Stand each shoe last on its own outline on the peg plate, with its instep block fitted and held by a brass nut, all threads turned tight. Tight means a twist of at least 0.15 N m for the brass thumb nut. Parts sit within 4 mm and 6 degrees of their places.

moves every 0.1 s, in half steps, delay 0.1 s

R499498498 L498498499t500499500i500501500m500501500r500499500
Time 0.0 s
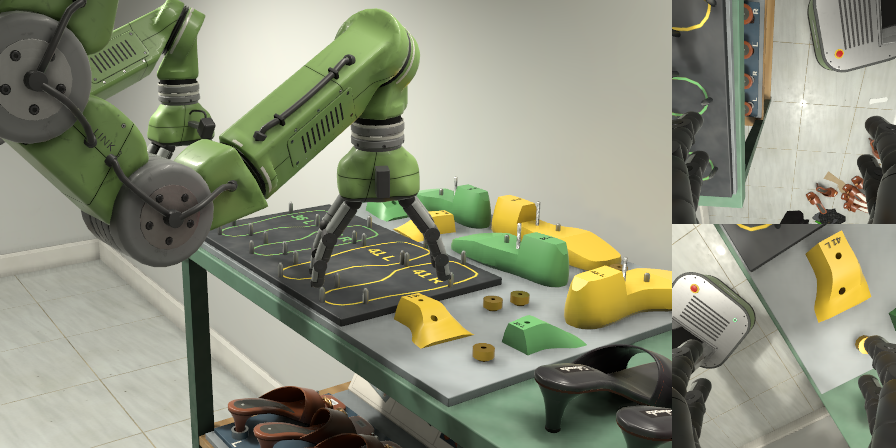C517 R514587493503600506600497507126t518426647i518574647m482574647r482426647e457555445 L445587568501600500418500442126t518574647i518426647m482426647r482574647e390543516

R510498497501480498500t500506500i500494500m500494500r500506500 L498496517507512496500t500494500i500506500m500506500r500494500
R526498497502448493500t500512500i500489500m500489500r500511500e506494507 L497492549518532491500t500488500i500512500m500512500r500488500
R541496499503420489500t500511500i500489500m500489500r500511500e510486506 L494488576530550488500t500489500i500512500m500512500r500488500
R549494499502406485500t500509499i500490499m500490499r500511499e515484508 L494488591536560488500t500491500i500511500m500511500r500489500
R553494498500400485500t500506500i500489500m500489500r500511500e517486510 L494486599542564493500t500494500i500511500m500511500r500489500
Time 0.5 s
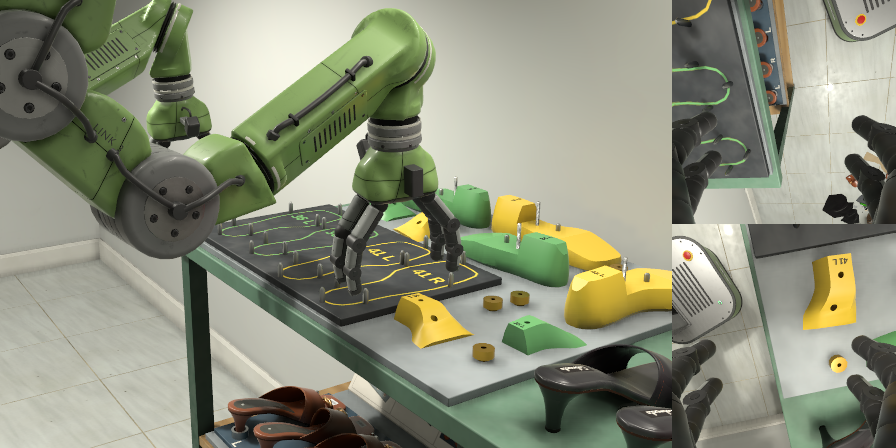C517 R521587493505600509587491548108t518438647i518562647m482562647r482438647e459553446 L444586580509599513407513467107t518562647i518439647m482439647r482561647e389544517

R553494498500398485500t500505500i500489500m500489500r500511500 L493486604543564498500t500495500i500511500m500511500r500489500
R555494497500398484500t500506500i500488500m500488500r500512500 L494484605544564502500t500495500i500511500m500511500r500489500
R555496497500398484500t500507500i500489500m500489500r500511500 L493486604543562507500t500493500i500511500m500511500r500489500
R555494497498398484500t500508500i500496500m500496500r500504500 L495486595541556512500t500492500i500504500m500504500r500496500
R555494497498398484500t500508500i500496500m500496500r500504500 L496488582535546513500t500491500i500505500m500505500r500495500
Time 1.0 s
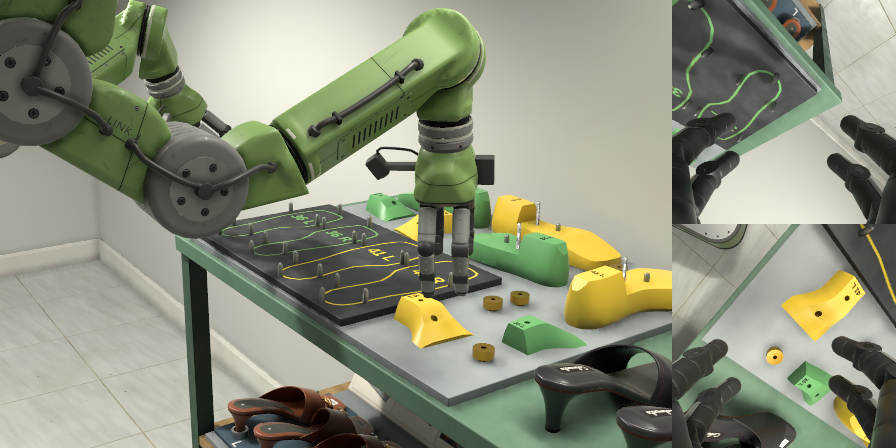C517 R536586493507599514511485598082t518448647i518546647m482546647r482455647e466549450 L444582608524589539405512530082t518552647i518455647m482455647r482545647e389547521

R555494497498398486500t500505500i500499500m500499500r500501500 L496490555524530510500t500491500i500504500m500504500r500496500
R555492497498398486500t500506500i500483498m500483498r500517498 Lt500499500i500507500m500507500r500493500
R555494497498398486500t500499500i500499500m500499500r500501500 L499498502504504501500t500487498i500526495m500526495r500474495
R555494495500398485500t500502500i500497500m500497500r500503500 Lt500499500i500500499m500500499r500500499
R555494497501396487500i500507501m500507501r500493501 L498498499t500498500i500494500m500494500r500506500
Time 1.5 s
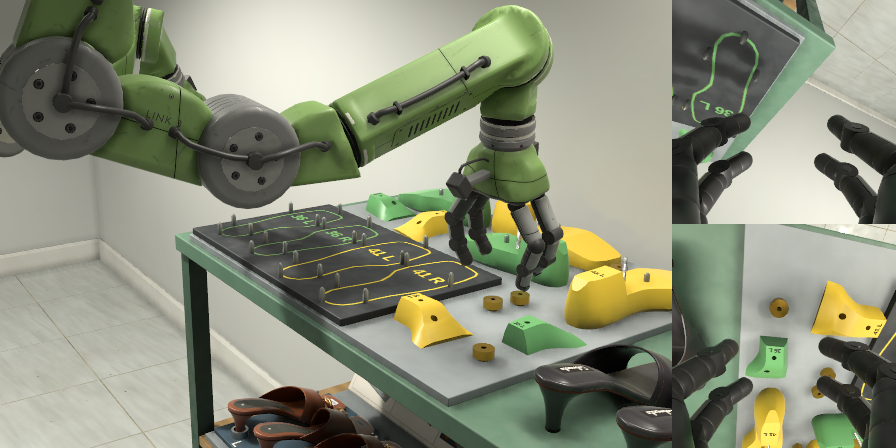C517 R551585493504598518425491565067t518455647i518538646m482538646r482463646e478543454 L444581618527585546412502548052t518539646i518471645m482471645r482529645e390548525

R555494497501396487500i500504500m500504500r500496500
R551494498503404489500
R545494498506416490500
R531494498504442493500
R512496499501474496500
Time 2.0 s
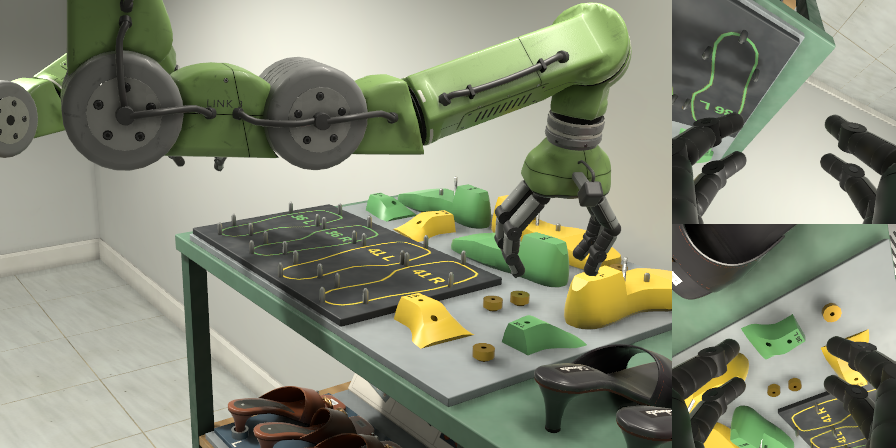C517 R565584492495598520401498485070t518457647i518543647m482543647r482457647e494535456 L444581618527585546412502548065t518541647i518459646m482459646r482541646e390548525

hold
hold
hold
hold
hold
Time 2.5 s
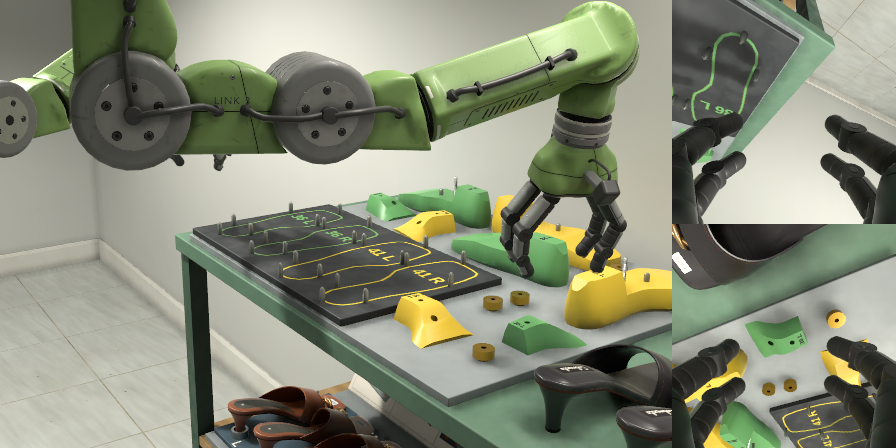C517 R566583492495598520402500479070t518457647i518543647m482543647r482457647e496534457 L444581618527585546412502548065t518541647i518459646m482459646r482541646e390548525

R496498499
R496496499
hold
hold
hold
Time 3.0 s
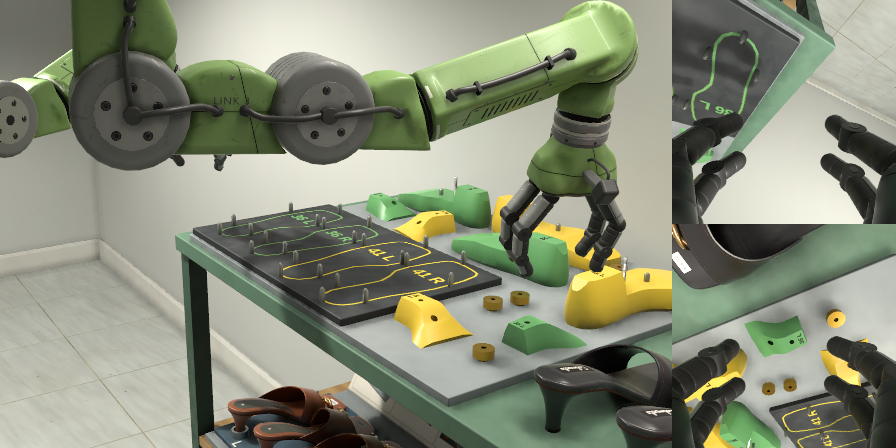C517 R565583492495598520402500480070t518457647i518543647m482543647r482457647e495534457 L444581618527585546412502548065t518541647i518459646m482459646r482541646e390548525

B501499501
B504496509
B509490524
B515484540
B521478553
B526474563
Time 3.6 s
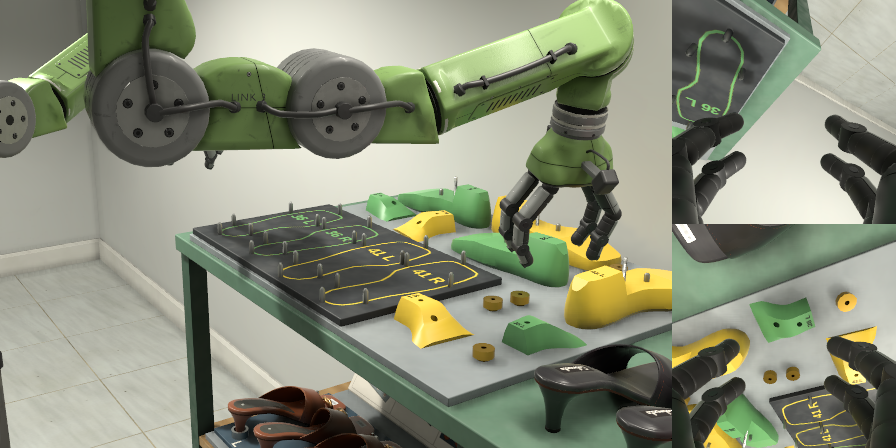C517 R567583503495598520404500473070t518457647i518543647m482543647r482457647e501534463 L438581621524585548409502542065t518541647i518459646m482459646r482541646e391548524

B529472569
B530471571
B529472570
B526474564
B522478554
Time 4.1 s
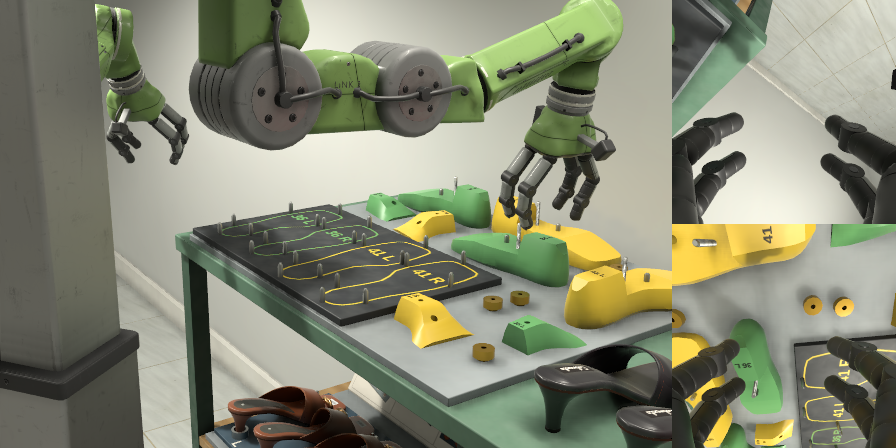C517 R574584546489598518413499450070t518457647i518543647m482543647r482457647e517534491 L419581628511585552402501518065t518541647i518459646m482459646r482541646e396548523

B516484541
B510490526
hold
hold
hold
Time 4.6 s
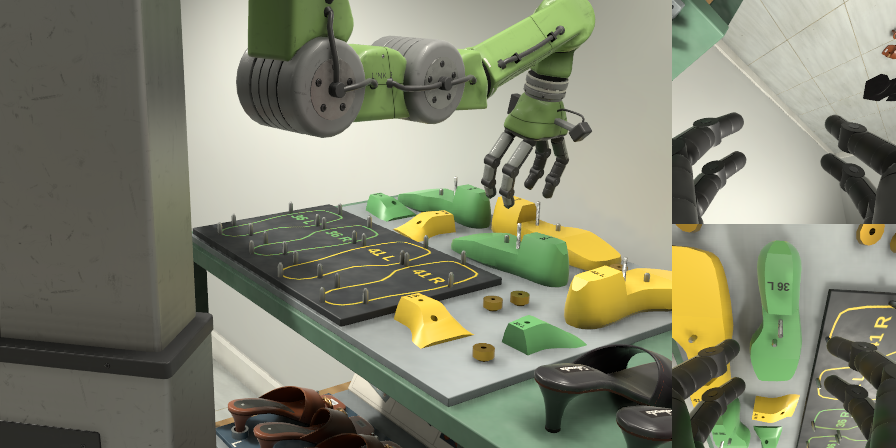C517 R571584569487598516421499439070t518457647i518543647m482543647r482457647e523534506 L407581630504585553400502505065t518541647i518459646m482459646r482541646e398548522

hold
hold
hold
hold
hold
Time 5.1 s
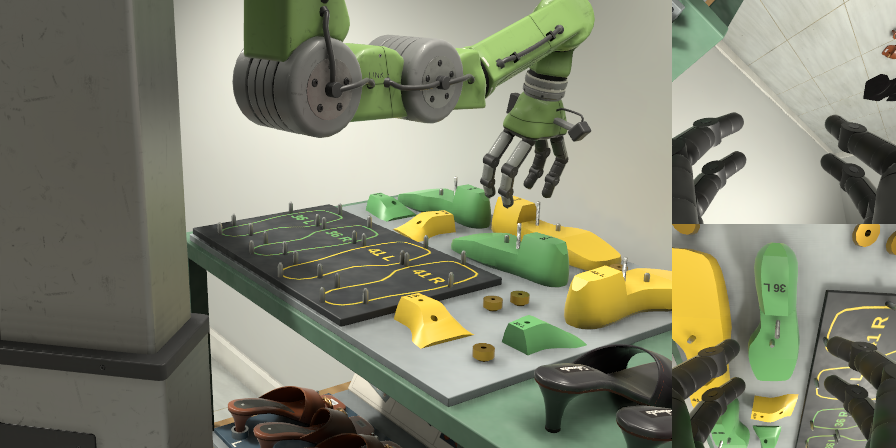C517 R571583568487598516420500439070t518457647i518543647m482543647r482457647e523534506 L407581630504585553400502505065t518541647i518459646m482459646r482541646e398548522

hold
hold
R497522503
R498550509
R498572507
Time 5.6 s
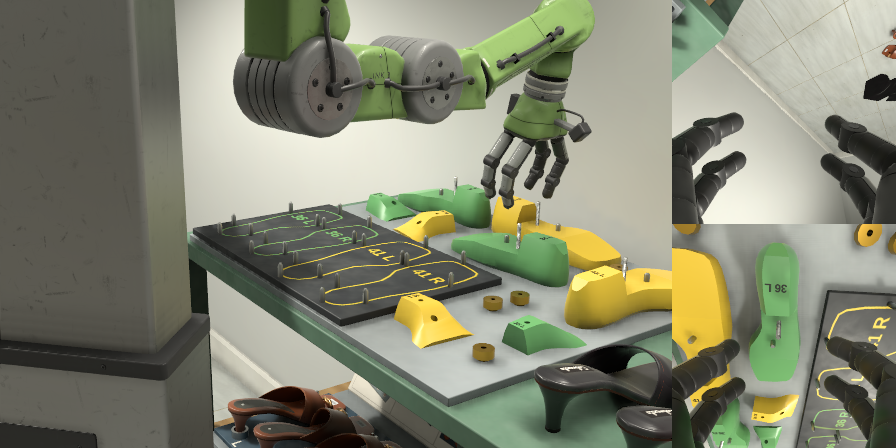C517 R571585569487598516420500439070t518457647i518543647m482543647r482457647e523534507 L407581630504585553400502505065t518541647i518459646m482459646r482541646e398548522

R499580504
R498578501
R497564497
R497548497
R497534497
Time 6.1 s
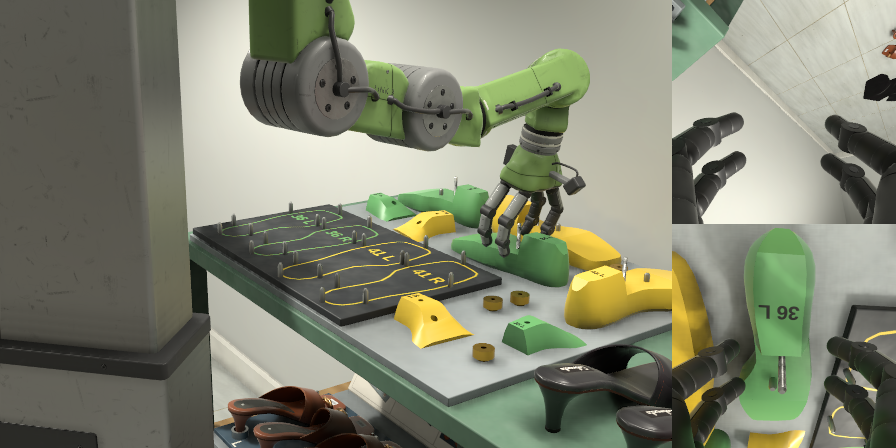C517 R571605570487598516421499439070t518457647i518543647m482543647r482457647e523543507 L407581630504585553400502505065t518541647i518459646m482459646r482541646e398548522

R498516499
hold
hold
Rt500503500i500497500m500497500r500501500
Rt500508500i500492500m500492500
Rt500512500i500488500m500488500r500501500
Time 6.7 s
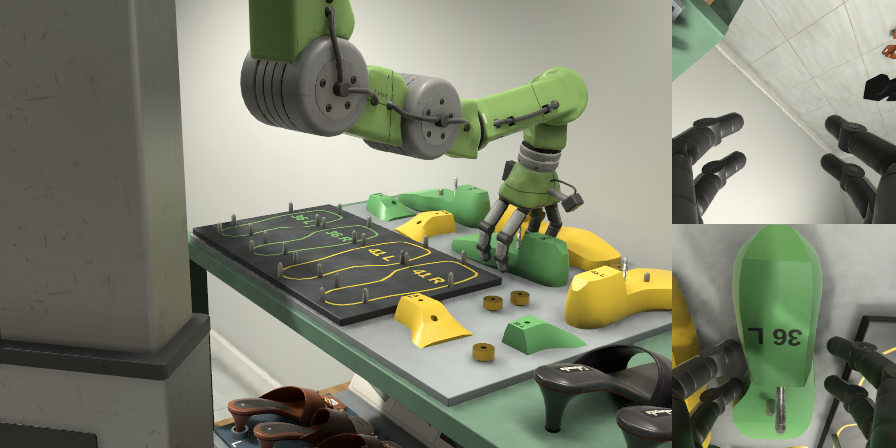C517 R571609570487598516420500440070t518457647i518543647m482543647r482456646e522544507 L407581630504585553400502505065t518541647i518459646m482459646r482541646e398548522

Rt500512500i500488500m500488500r500501500
Rt500512500i500488500m500488500
Rt500506498i500492498m500491498r500511499
Rt500521493i500473491m500470490r500533494
Rt500534486i500456479m500453478r500550483
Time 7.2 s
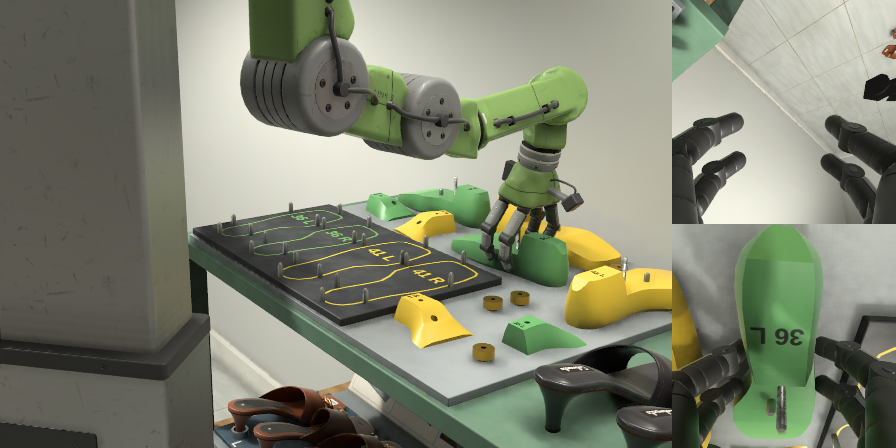C517 R571609570487598516421500439048t518467648i518531647m482533647r482456646e522544507 L407581630504585553400502505065t518541647i518459646m482459646r482541646e398548522

Rt500538483i500452474m500449473r500555478
Rr500553479
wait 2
R496472499
R488446503499504498500
R461434517499516498500
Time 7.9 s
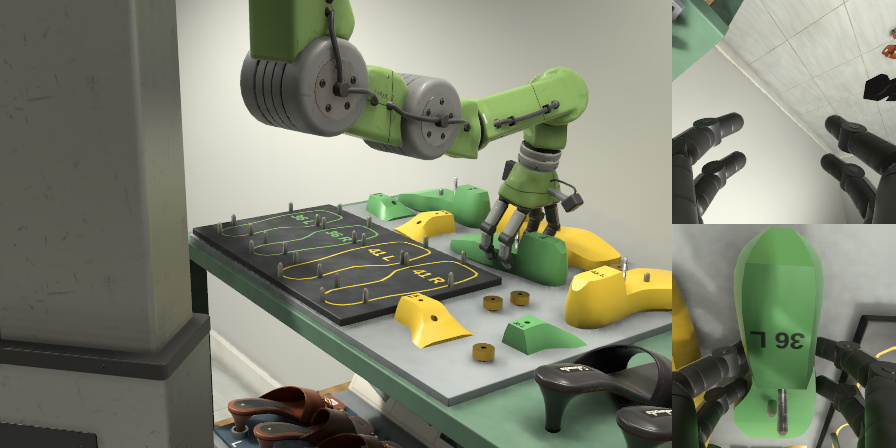C517 R570608570487598516420499440045t518469646i518530646m482532646r482460646e522544507 L407581630504585553400502505065t518541647i518459646m482459646r482541646e398548522

R430440532500530500500
R408458542500540500500
R401478546500544500500
R399492547500544500500e456514498
R401494546502544501500e459510501
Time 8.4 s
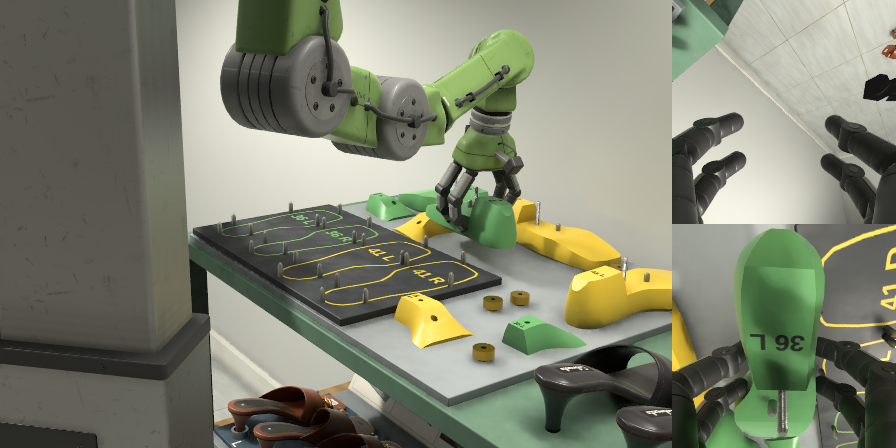C517 R553597579493598519407500464045t518469646i518530646m482532646r482460646e512545505 L407581630504585553400502505065t518541647i518459646m482459646r482541646e398548522

R399494547502544501500e463508502
R398494545501544502500
R400494544501544502500
R401496546502544501500
R401496546502544501500
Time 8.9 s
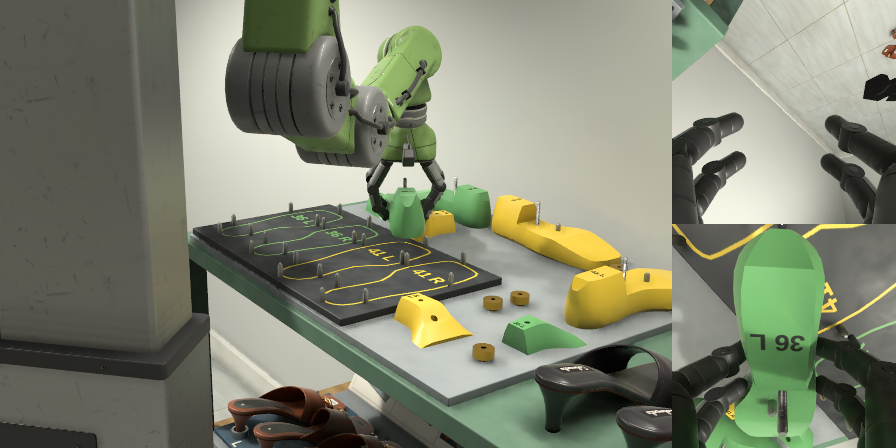C517 R526597592501598520400500505045t518469646i518530646m482532646r482460646e502548507 L407581630504585553400502505065t518541647i518459646m482459646r482541646e398548522

R401494546502546501500
R401494546500546500500
R400494544500544500500
R400494544502544501500
R400494544502544501500
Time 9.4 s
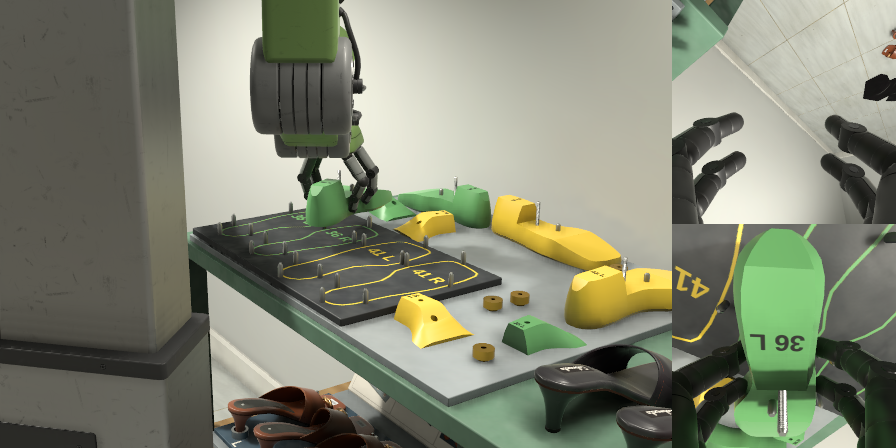C517 R500596606510598517411501546045t518469646i518530646m482532646r482460646e493547518 L407581630504585553400502505065t518541647i518459646m482459646r482541646e398548522

R401494546502544501500
R406494544502542501500
R421494536502534501500
R443494526502526499500
R472494512502514499500
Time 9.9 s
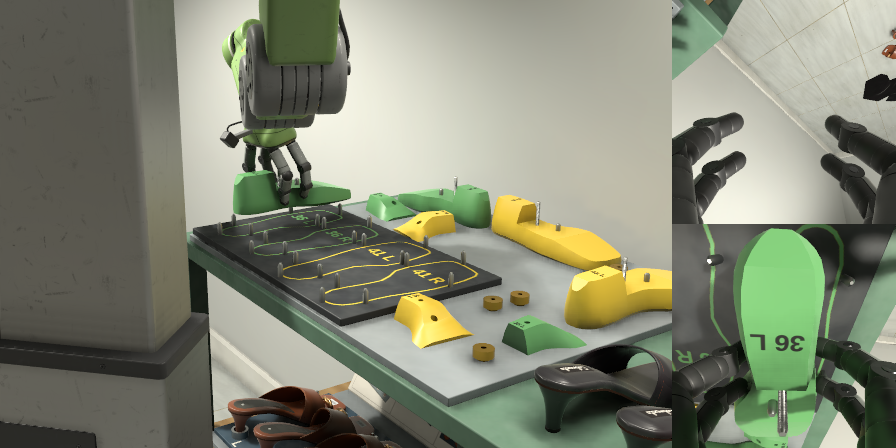C517 R475596618516598513435500576045t518469646i518530646m482532646r482460646e481540534 L406581630504585553400502505065t518541647i518459646m482459646r482541646e398548522

R492494500502504501500
hold
hold
hold
hold
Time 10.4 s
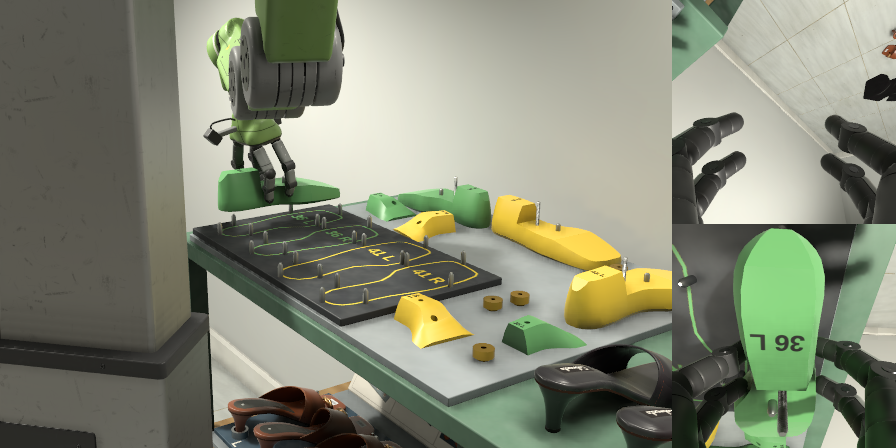C517 R471596620517598513440500580045t518469646i518530646m482532646r482460646e479539537 L407581630504585553400502505065t518541647i518459646m482459646r482541646e398548522

R503496497
R505496496
hold
hold
hold
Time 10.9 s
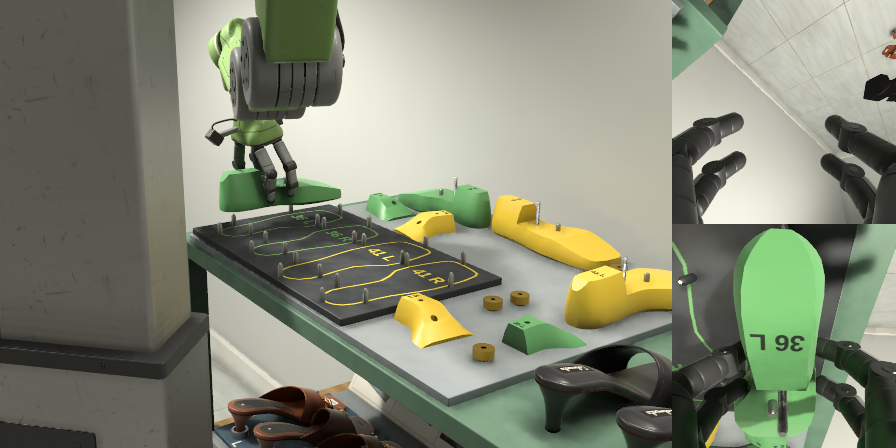C517 R472596620516598513440500580045t518469646i518530646m482532646r482460646e479539536 L406581630504585553400502505065t518541647i518459646m482459646r482541646e398548522

R501512498501500498500
R501526498505500496500
R501526498e499508496
R501516498e498500501
R501512498
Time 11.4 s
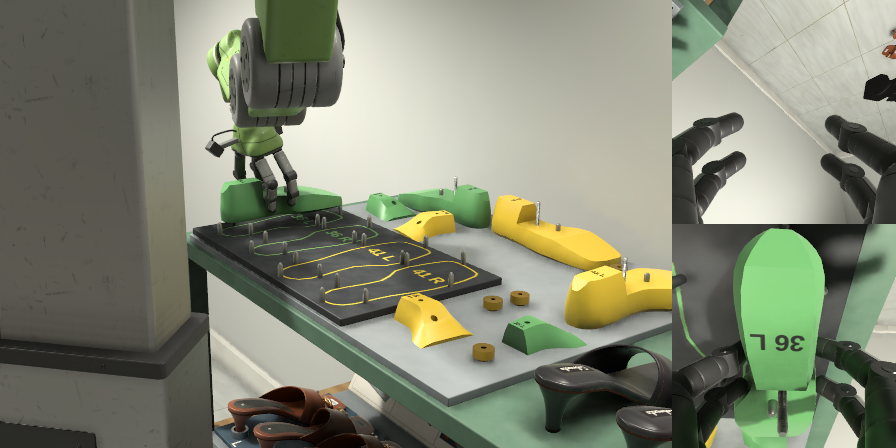C517 R472601620518597515440499580045t518469646i518530646m482532646r482460646e479541535 L406581630504585553400502505065t518541647i518459646m482459646r482541646e398548522

R501514496
R501514498
R501514496
R501508496
hold
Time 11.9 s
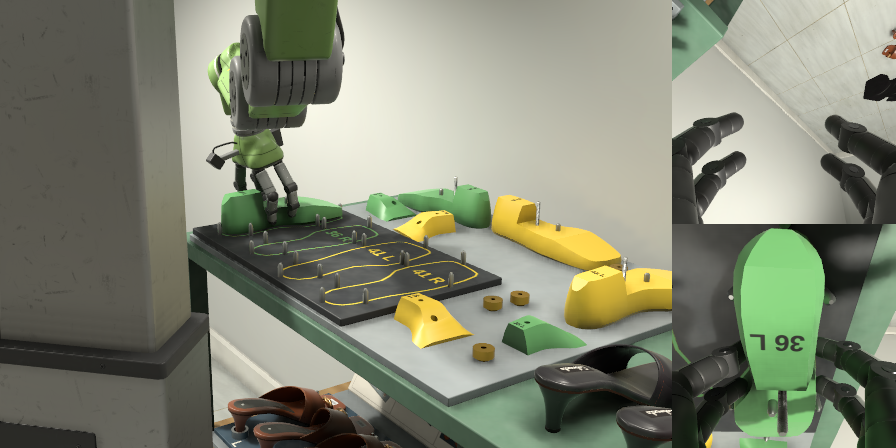C517 R472606620518597515440499580045t518469646i518530646m482532646r482460646e479542535 L407581630504585553400502505065t518541647i518459646m482459646r482541646e398548522

hold
R499500498t500519495i500473492m500471491r500528494
Rt500499500i500499500m500499500r500500501
R501498498i500501500m500501500r500499500
Rt500499500i500501500m500501500r500499500
Rt500499500i500501500m500501500r500499500
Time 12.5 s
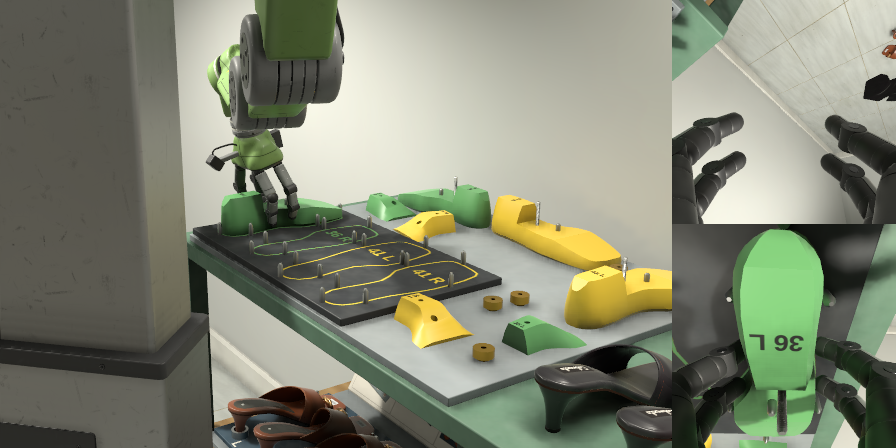C517 R472606620518597515440499580049t518466646i518531646m482534647r482458647e479542536 L407581630504585553400502505065t518541647i518459646m482459646r482541646e398548522

Rt500498500i500502500m500502500r500499500
Rt500498500i500503500m500503500r500498500
Ri500502500m500502500
hold
Rt500499500i500501500m500501500
R501482498i500504500r500502500
R501456498r500503500
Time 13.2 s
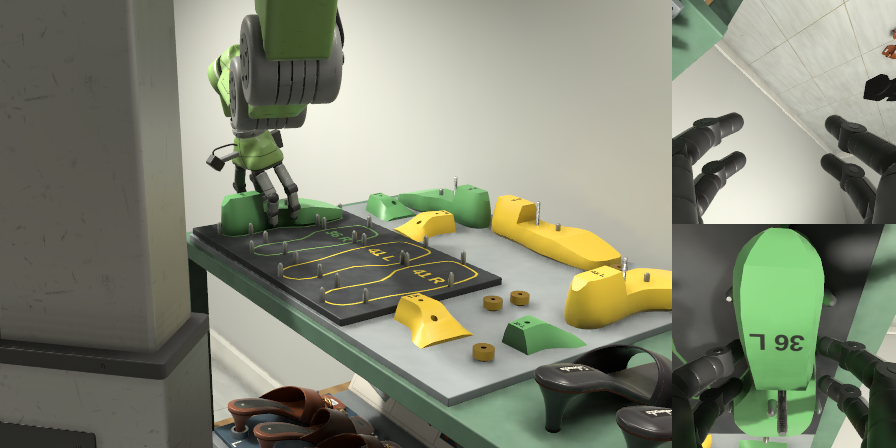C517 R472606620518597515440499580055t518463646i518534646m482537647r482456646e479542535 L407581630504585553400502505065t518541647i518459646m482459646r482541646e398548522

R515432496499492498500t500499500r500504500
R540418493499480496500r500505500
R566422490500466494500
R588442488501452489500
R605464488500444485500
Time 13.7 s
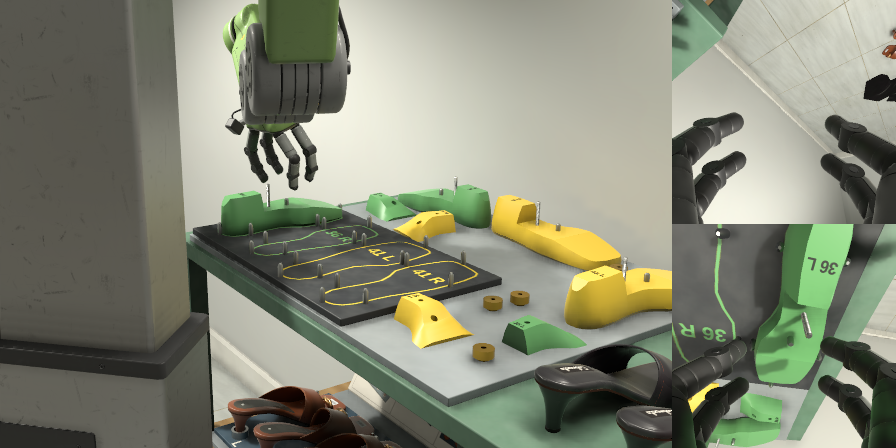C517 R482588619518596519426500567060t518462646i518538646m482538647r482461646e482540532 L406581630505585553400502505065t518541647i518459646m482459646r482541646e398548522

R613482488500442484500e545504469 Le501502502
R613494488499440482500t500494500i500506500m500506500r500495500
R612502484499440482500t500492500i500508500m500508500r500493500
R610504478499440480500
R609502472498440478500i500504500m500504500r500496500
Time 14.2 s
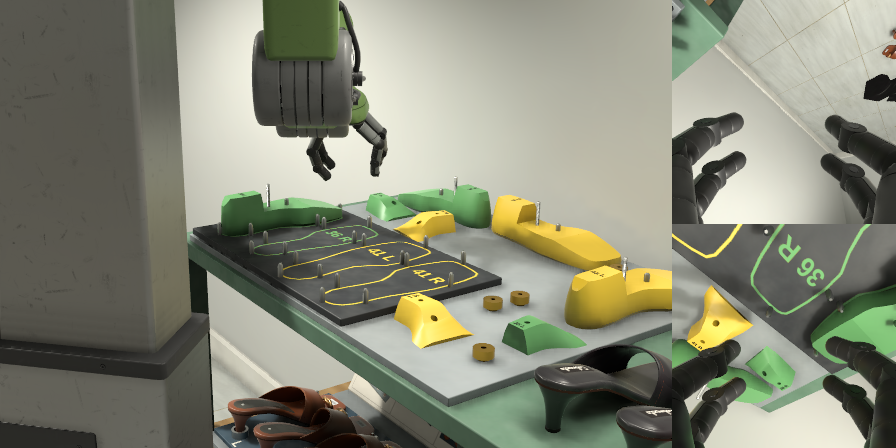C517 R511585616519594529403514518071t518456646i518543646m482543647r482457647e494542523 L407581630504585553400502505065t518541647i518459646m482459646r482541646e398548522

R606502464496440476500
R605504459493440475500
R601504453491440474500
R597502446490440472500
R594502441488442472500
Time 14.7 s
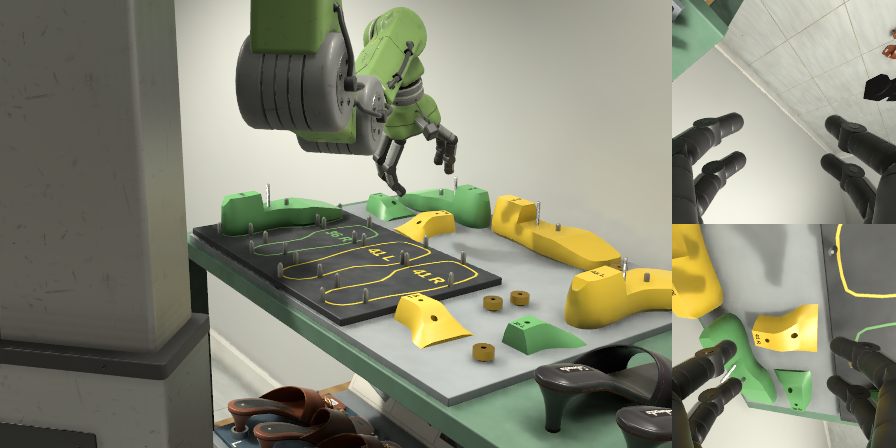C517 R539586605521591535413534463075t518454646i518546646m482545647r482454647e503545512 L407581630504585553400502505065t518541647i518459646m482459646r482541646e398548522

R590502436486442473500
R585504431484444473500
R581504426482444474500
R578502422480446474500
R575502419479448477500
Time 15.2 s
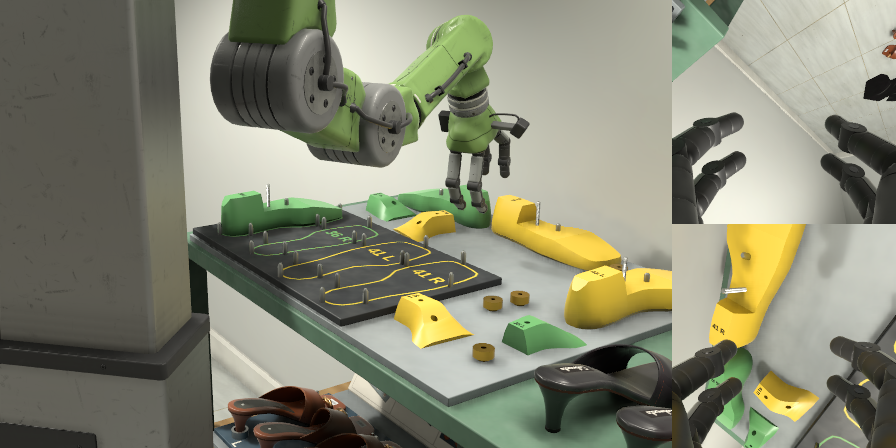C517 R562587587524591534454542421075t518454646i518546646m482545647r482454647e507546502 L407581630504585553400502505065t518541647i518459646m482459646r482541646e398548522

R570502416477448477500
R567502413477448477500
R564502408475450478500
R559502407474452480500
R557502405474452482500
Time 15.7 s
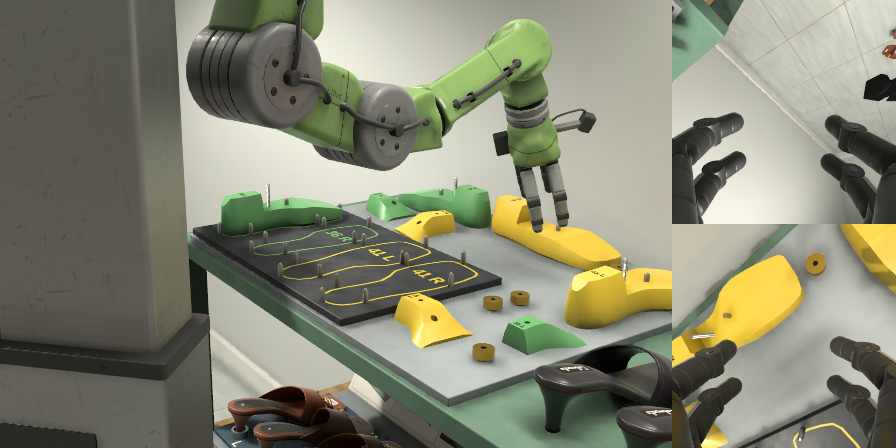C517 R581588564528592527504527404075t518454646i518546646m482545647r482454647e509545495 L407581630504585553400502505065t518541647i518459646m482459646r482541646e398548522

R555502406474452482500
R554502404472452483500
R555500406473454485500
R547502414473458487500
R537502432478466489500e511502493
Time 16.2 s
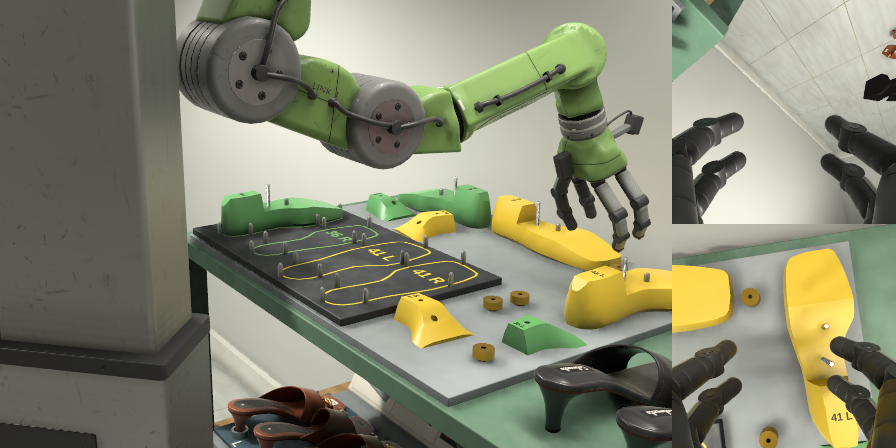C517 R596589538531593518548501412075t518454646i518546646m482545647r482454647e510543489 L407581630504585553400502505065t518541647i518459646m482459646r482541646e398548522

R525500456486478494500e509506495
R511498480e506504500
hold
hold
hold
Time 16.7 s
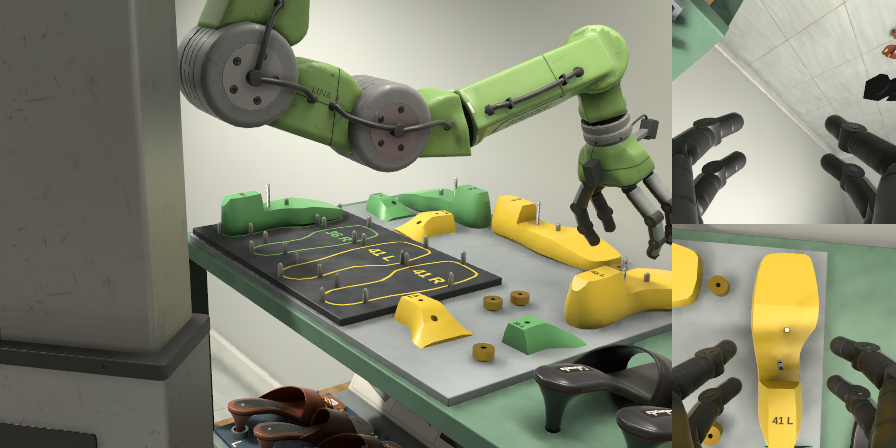C517 R600589530532594514559492420075t518454646i518546646m482545647r482454647e512543488 L407581630504585553400502505065t518541647i518459646m482459646r482541646e398549523

hold
hold
R496498499
hold
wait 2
R499526498
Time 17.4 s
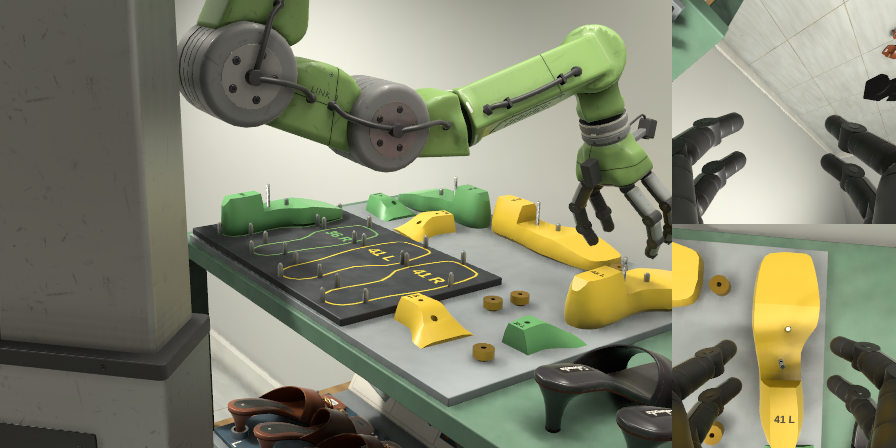C517 R600589531532594514559492420075t518454646i518546646m482545647r482454647e511543488 L407581630504585553400502505065t518541647i518459646m482459646r482541646e398549523

R500556500
R500574500
R499574498
R498562499
R498542499
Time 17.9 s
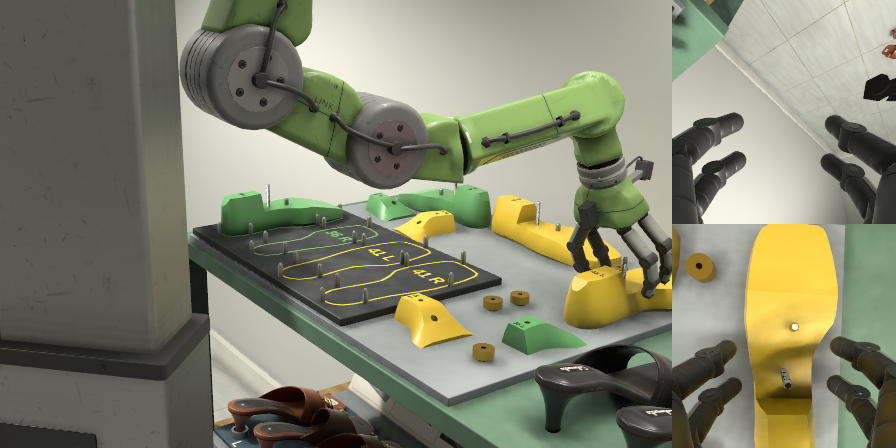C517 R600605531532594514559492420075t518454646i518546646m482545647r482454647e511548488 L407581630504585553400502505065t518541647i518459646m482459646r482541646e398549523

R498518499
hold
hold
Rt500503500i500497500m500498500r500503500
Rt500509500i500491500m500492500r500508500
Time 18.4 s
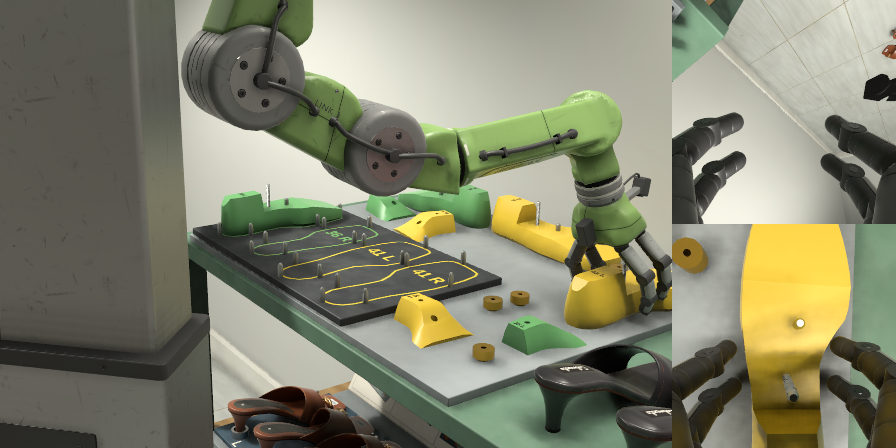C517 R600609531532594514559492420075t518454646i518546646m482545647r482454647e511550487 L407581630504585553400502505065t518541647i518459646m482459646r482541646e398549523

Rt500512500i500488500m500488500r500512500
Rt500512500i500498500m500488500r500512500
Rt500499500i500501500m500488500r500512500
Rt500501500i500498500m500499500r500501500
Rt500515497i500475496m500478494r500520495
Rt500530491i500456486m500459484r500539485
